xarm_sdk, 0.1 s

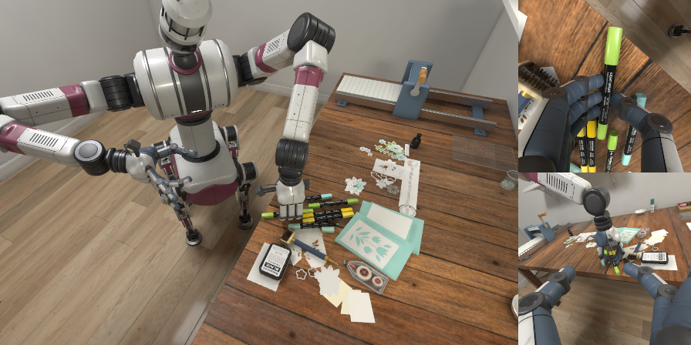R 596 -80 206, 35 92 -17, 91 -38 -19, 61, tips 0 -47 145, 23 102 129, 0 31 147, -23 102 129. L 692 172 20, -1 0 -100, -97 22 1, 8, tips 0 15 145, 23 -10 147, 0 -10 147, -23 -11 147. Camera 1162 -71 714, -67 22 -71, 34 94 -3
right.set_servo_cartesian([595.9, -79.5, 205.6, -131.1, -75.2, 19.6])
right.set_gripper_position(408)
right.move_thumb(0.0, -46.8, 145.3)
right.move_index(23.0, 102.3, 129.3)
right.move_middle(0.0, 31.5, 146.6)
right.move_ring(-23.0, 102.3, 129.3)
left.set_servo_cartesian([691.7, 171.7, 19.7, 179.6, 0.1, -102.9])
left.set_gripper_position(53)
left.move_thumb(0.0, 15.5, 144.7)
left.move_index(23.0, -9.5, 146.9)
left.move_middle(0.0, -10.1, 146.8)
left.move_ring(-23.0, -10.7, 146.7)

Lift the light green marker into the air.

right.set_servo_cartesian([601.8, -59.5, 206.5, -126.2, -71.0, 9.3])
right.set_gripper_position(333)
right.move_thumb(0.0, -37.8, 145.3)
right.move_index(23.0, 102.3, 129.4)
right.move_middle(0.0, 27.3, 146.6)
right.move_ring(-23.0, 102.3, 129.4)
left.set_servo_cartesian([691.8, 171.6, 38.1, 179.6, -0.6, -102.4])
left.set_gripper_position(0)
left.move_thumb(0.0, -22.0, 119.2)
left.move_index(23.0, 10.9, 135.9)
left.move_middle(0.0, 11.3, 135.8)
left.move_ring(-23.0, 9.8, 136.2)
